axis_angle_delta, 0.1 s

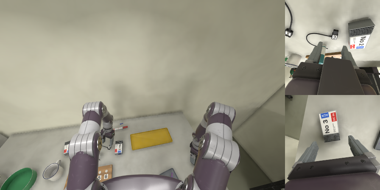R 310 -397 78, -21 -16 -97, -64 77 1, 94. L 421 274 76, -35 13 -93, -34 -94 0, 62. Base. Camera 28 -2 913, 76 -1 -65, -1 -100 0

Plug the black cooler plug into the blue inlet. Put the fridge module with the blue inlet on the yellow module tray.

right position: -0.1 -0.1 -0.5; rotation: 0.05 -1.00 0.00 0.4; gripper: 8.1
left position: -0.3 0.0 -0.5; gripper: 3.9
base: 0.0 0.0 0.0
